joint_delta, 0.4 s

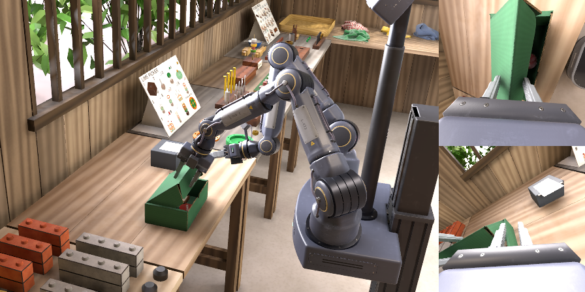R joints 8 44 -3 134 0 -69 7, 512 -233 153, 93 -5 -36, -21 -89 -41, 26. L joints -57 65 -44 85 21 31 -77, 561 -47 145, 39 -2 -92, -92 6 -39, 49. Torso joints 524. Base. Camera 147 1523 1030, 17 -89 -42, -98 -21 6

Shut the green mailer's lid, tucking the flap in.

R674470543442341559768500 L446521504628519275525498 B500500500
